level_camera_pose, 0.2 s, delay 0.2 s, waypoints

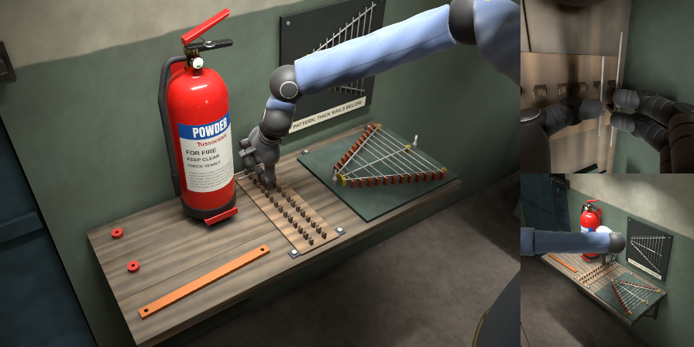R -32 884 1110, -23 89 39, -46 -46 76, 9, tips 0 -16 158, 15 16 160, -15 15 160. Base. Camera 925, -1 63 77, 100 2 0
R492721528477589539454454576009t500500500i500500500m500500500 B500500500

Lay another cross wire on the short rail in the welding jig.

R492722528477589539454454576009t500501500 B500500501
